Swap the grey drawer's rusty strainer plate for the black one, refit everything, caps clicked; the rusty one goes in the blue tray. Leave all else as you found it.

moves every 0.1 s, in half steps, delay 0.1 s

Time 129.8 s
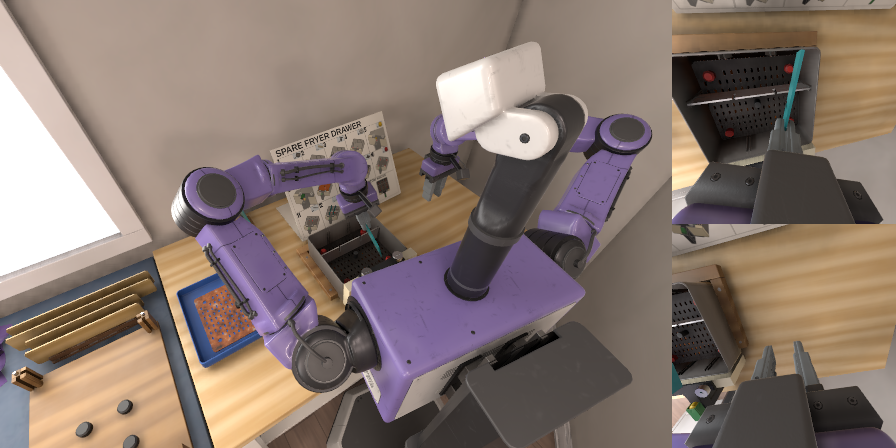C546 R566657432500600500584500554028e644593402 L517665407526596509591473531002e447585345

L500516500500500500500
L500504500
hold
hold
hold
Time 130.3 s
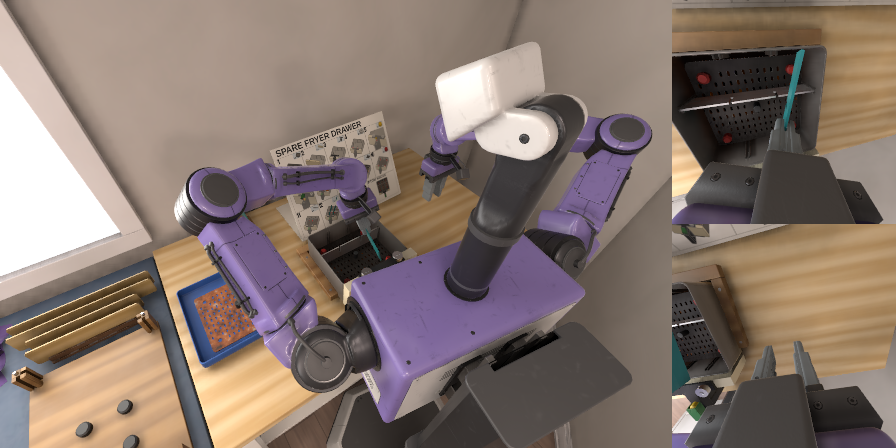C546 R566657432500600500584500554028e644593402 L517667407526596509591473531002e447585346

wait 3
L500510500500496500500
L499522497500490500500e498506504
L499524497500482500500
L499520497500474500500
L502514496500468500500
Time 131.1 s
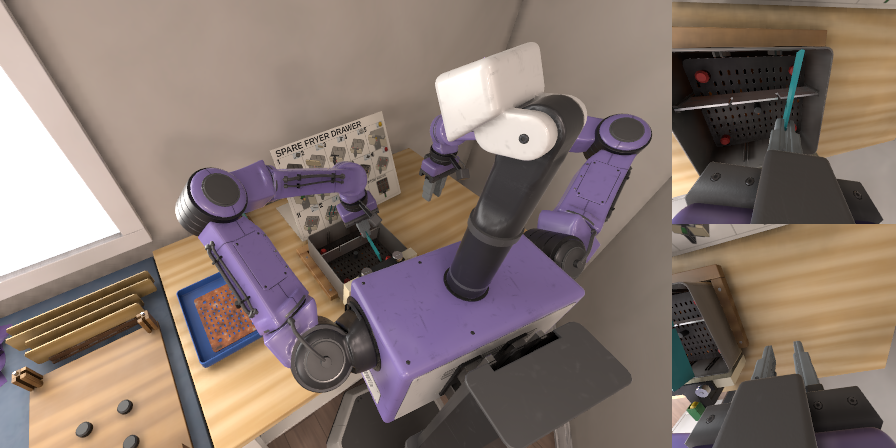C546 R566657432500600500584500554028e644593402 L517670406525596511589473537002e448585346

L503514495500468500500
L504514497501478498500
L501514498
L499510497500496500500
L496506495498498504500
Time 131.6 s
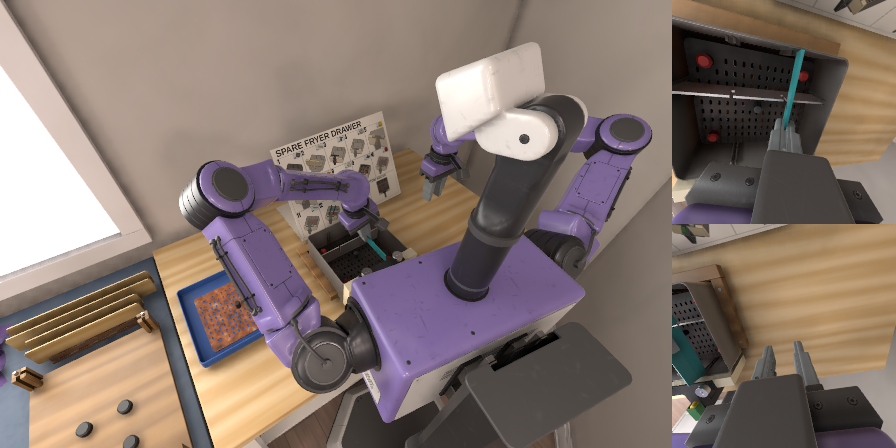C546 R566657432500600500584500554028e644593402 L517674406523596515581472552002e450582346

L498504499491500513500
L504504502484500526500
L505504503477500535500e576490544
L507504504477500535500
L505502503483500523500
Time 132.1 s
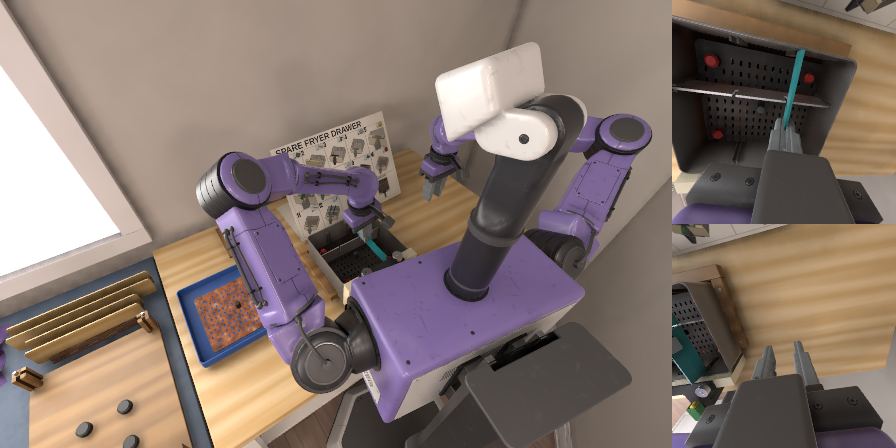C546 R566657432500600500584500554028e644593402 L518675406508600505583491554002e462580352

L503500499492500511500
hold
hold
hold
L501500498
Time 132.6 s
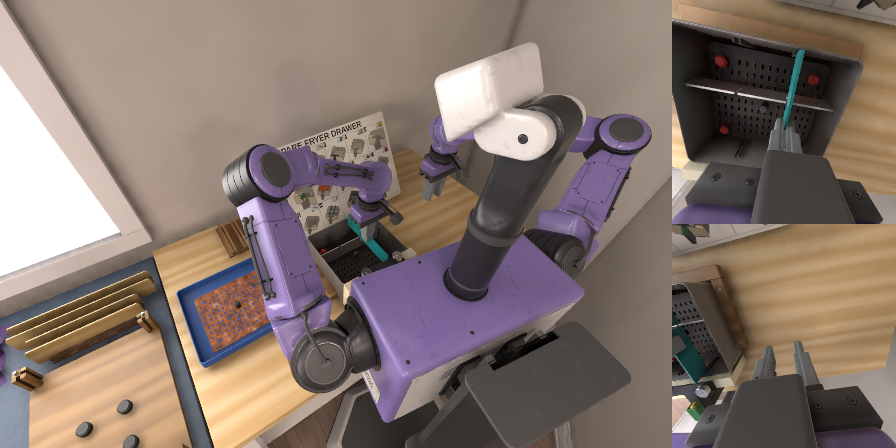C546 R566657432500600500584500554028e644593402 L518675406500600500584500554002e466580354

L501504498
L501508498
L499512497
L499514497
L499514497
L499514497500500500500
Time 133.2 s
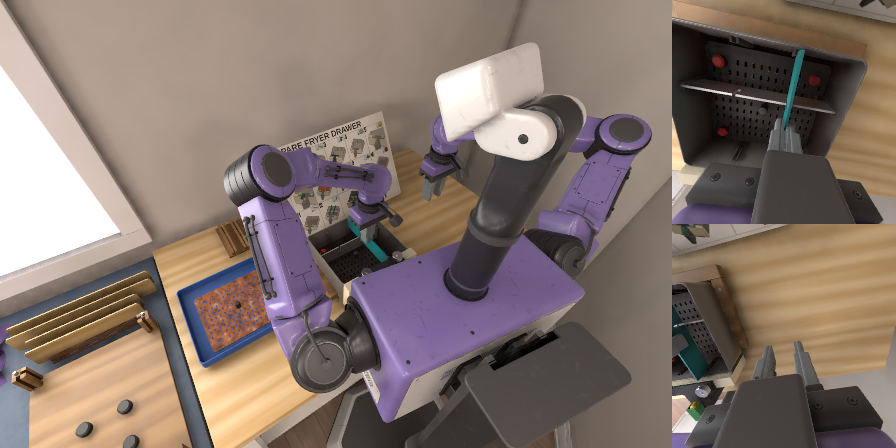C546 R566657432500600500584500554028e644593402 L518677406500600500584500554002e466581355

L499514497
L499514497
L499514497
L499514497
L499514497
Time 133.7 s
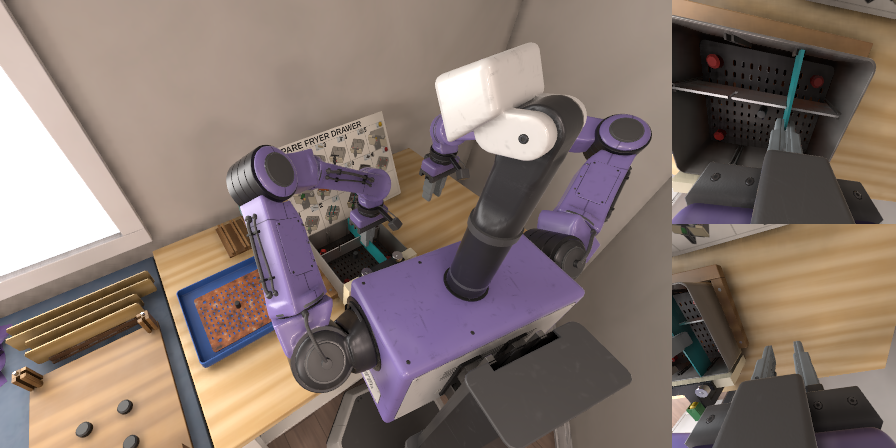C546 R566657432500600500584500554028e644593402 L518680406500600500584500554002e467582356

L499514497
L499514497
L499516497
L499514497
L499514497
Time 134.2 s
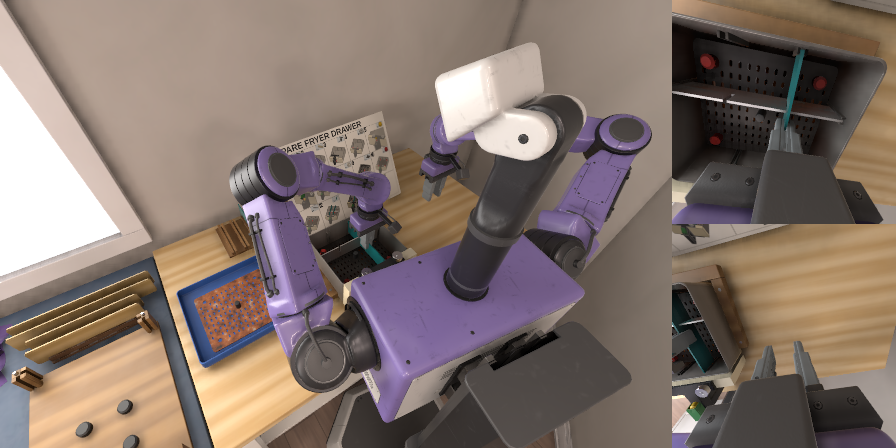C546 R566657432500600500584500554028e644593402 L518684406500600500584500554002e467583357

L499512497e496508507
hold
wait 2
L500500500
hold
hold
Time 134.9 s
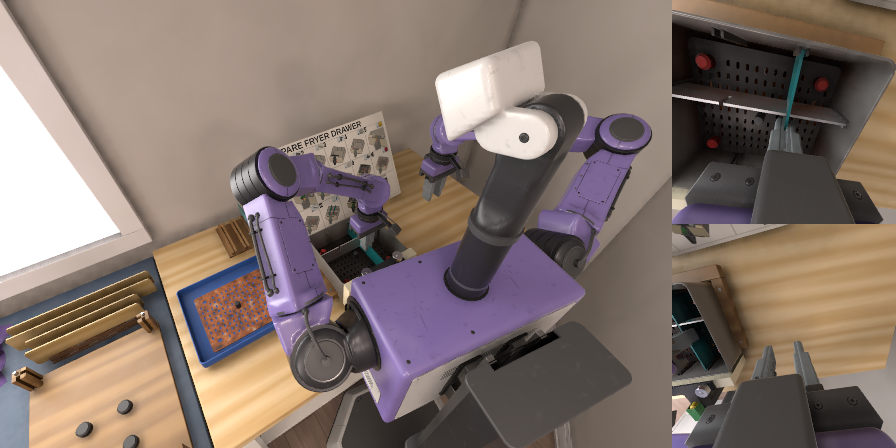C546 R566657432500600500584500554028e644593402 L518685406500600500584500554002e467584358

hold
hold
L500500500500500500526
hold
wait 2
L499488497
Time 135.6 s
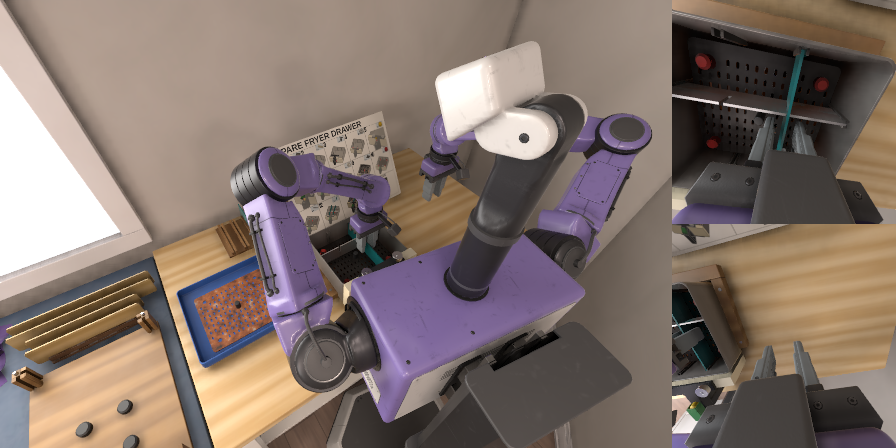C546 R566657432500600500584500554028e644593402 L518685406500600500584500554028e467584358

L499470497
L492446498
L481424497
L454424498e458476455
L418446497e437490451
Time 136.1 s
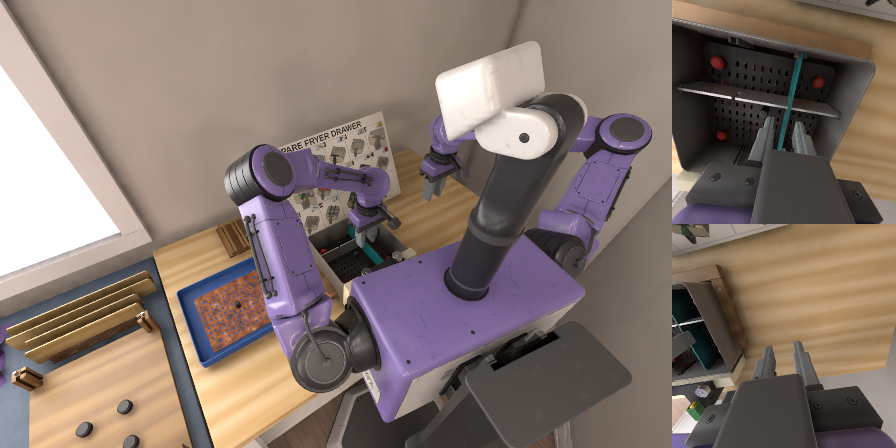C546 R566657432500600500584500554028e644593402 L516675406500600500584500554028e464579352

L387474500e424504451
L374490504e423512453
L370498506e428518456
L373500510e436522459
L373504514e443526463
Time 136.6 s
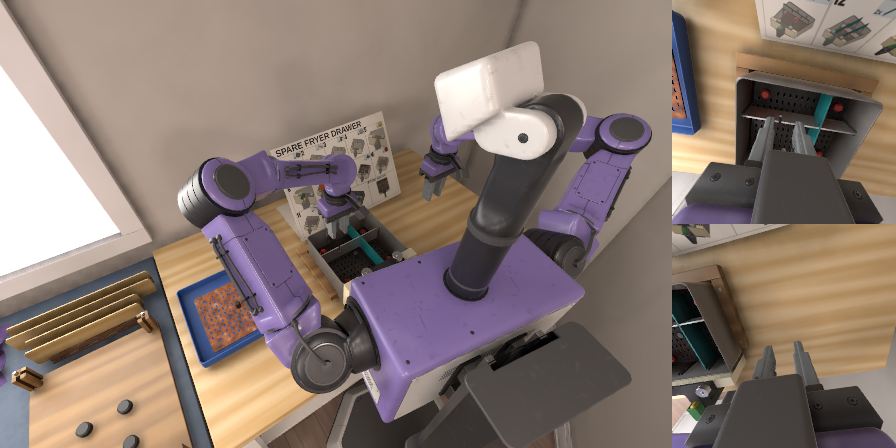C546 R566657432500600500584500554028e644593402 L491670407501600500584499554028e447581342

L374506517e449528469
L373508522e456532477
L375510527e461534484
L377512532
L378514538
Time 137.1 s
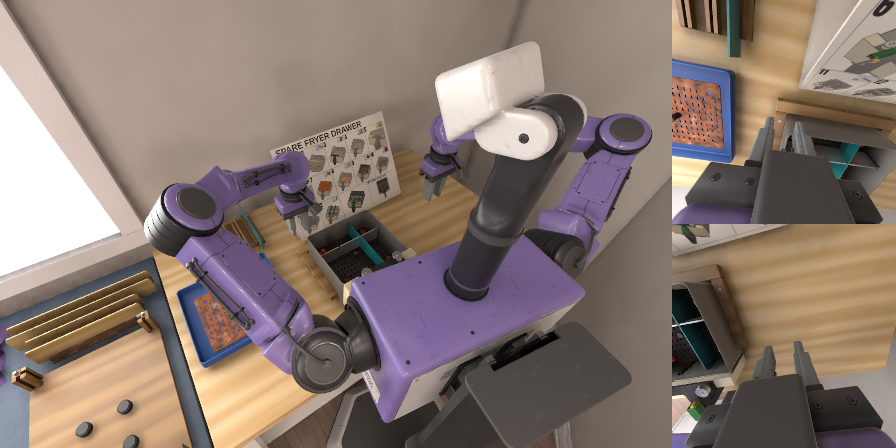C546 R566657432500600500584500554028e644593402 L463671412501600500584500554028e437589337

L380516543
L384518550
L389522557e495550536
L397526563
L416530557
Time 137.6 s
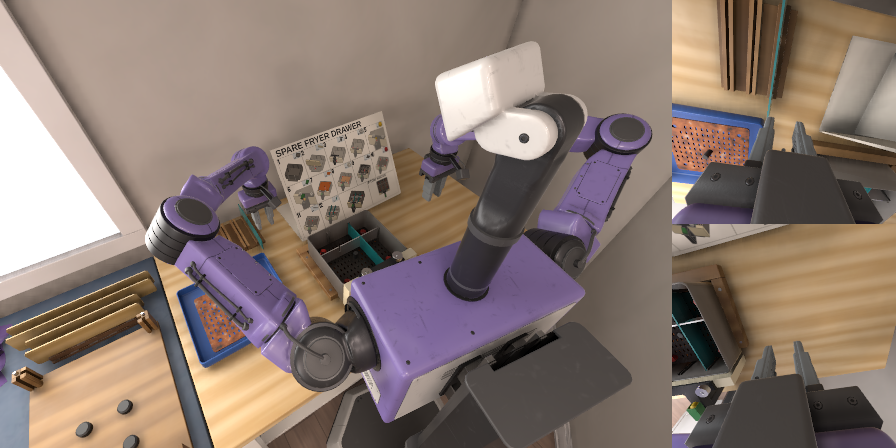C546 R566657432500600501584500554028e644593402 L438675422501600499584500554028e435598343

L442530546
L470524532
L489512517
hold
hold
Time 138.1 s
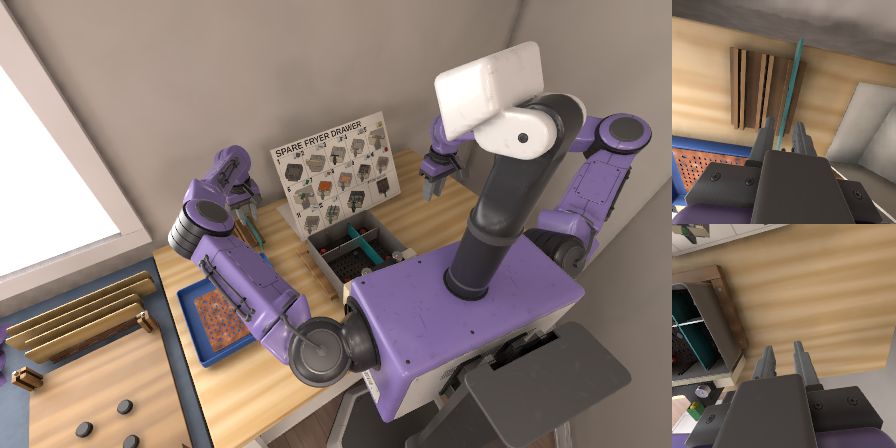C546 R566657432500600500584500554028e644593402 L427680430500600500584500554028e437605349

hold
hold
hold
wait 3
L497518505
L494536511
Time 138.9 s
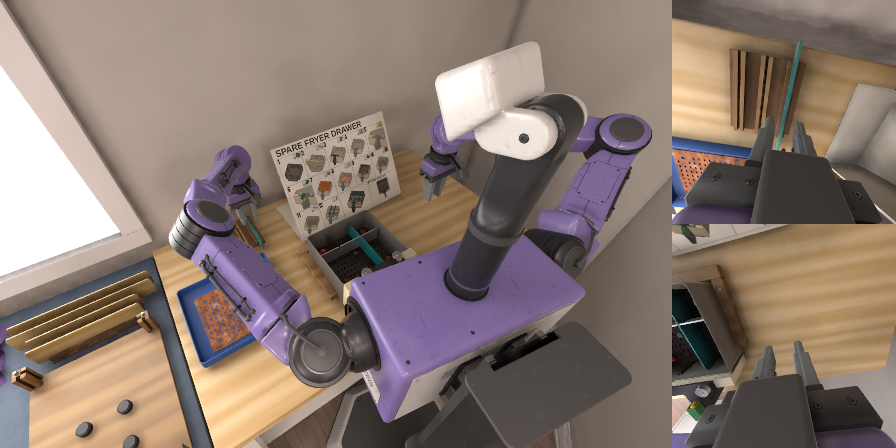C546 R566657432500600500584500554028e644593402 L427680430500600500584500554028e437605350

L493548514
L491544513
L494528508
L498512504
hold
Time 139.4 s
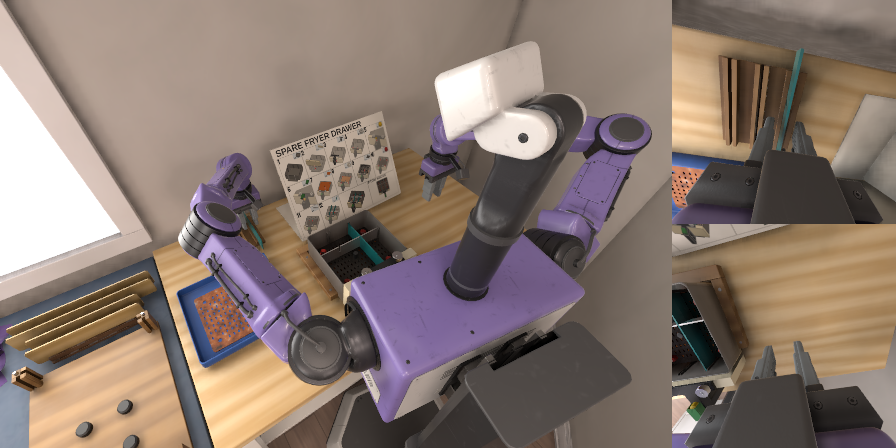C546 R566657432500600500584500554028e644593402 L426689433500600500584500554028e438610353

hold
L500500500
L500500500500500500472
hold
hold
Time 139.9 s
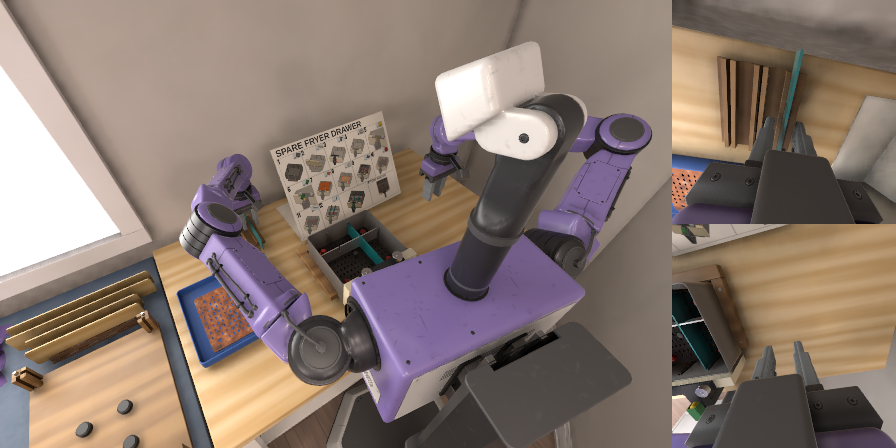C546 R566657432500600500584500554028e644593402 L426689433500600500584500554011e438610353

hold
L500496500
L500484500
L500466500
L505440494e493476483
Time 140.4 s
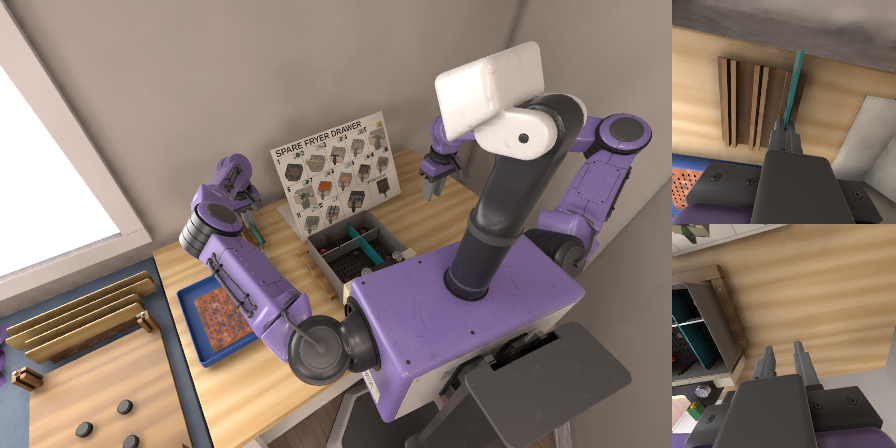C546 R566657432500600500584500554028e644593402 L426688433500600500584500554002e438609353

L516420483500502500500
L540418458502504496500
L568428434502508492500
L590438419504510488500
L602444413502512488500e471452413
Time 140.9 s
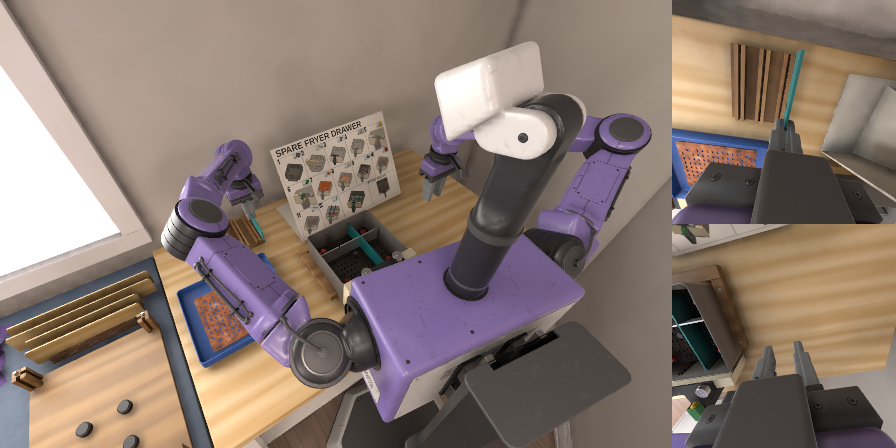C546 R566657432500600500584500554028e644593402 L434672425502600502586497552002e434597340

L609448417503512486500
L612452424503514486500
L616454430504514484500
L620454434504514484500e495480450
L626454442506512485500e500482462
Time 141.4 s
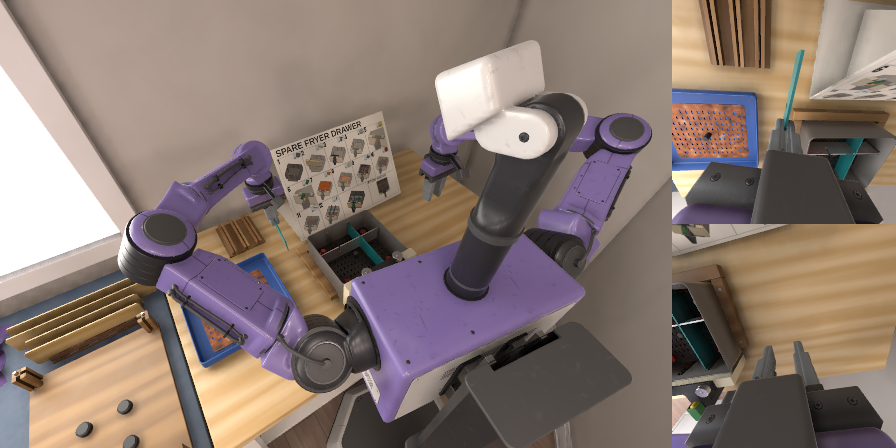C546 R566657432500600500584500554028e644592402 L458661408512599505589487543002e430589324

L629456448505512487500e505482473
L632458456505512487500e511478488
L634462464505512487500
L637472475505510487500
L633492484504508488500
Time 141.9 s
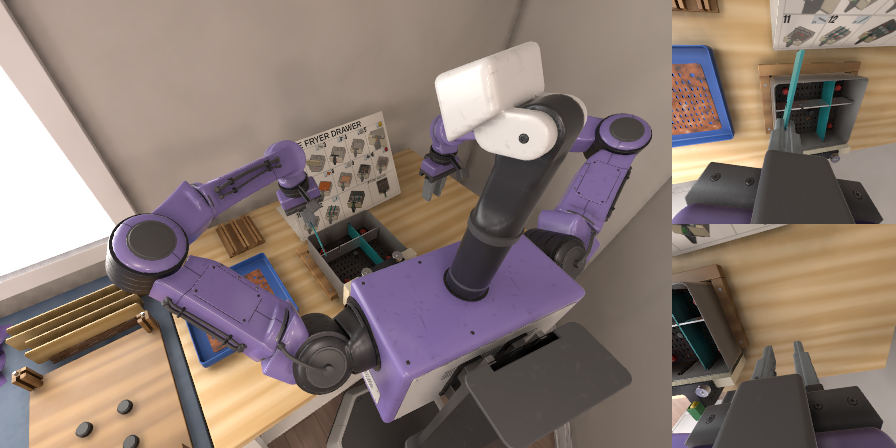C546 R566657432500600500584500554028e644593402 L486651398522597508591477534002e433584322

L597540492e522492543
L554584497e506514544
L519594499e495526536
L503578499
L498546499
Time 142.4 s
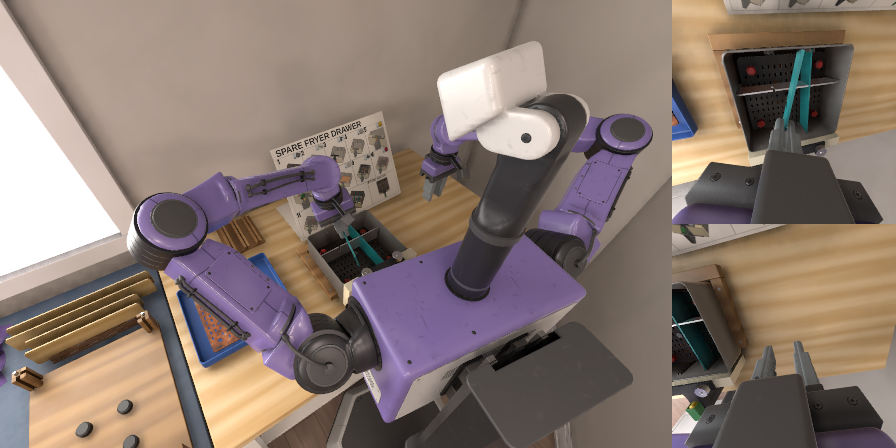C546 R566657432500600500584500554028e644593402 L501663396526596508591473531002e436585331

hold
hold
hold
L500500500
hold
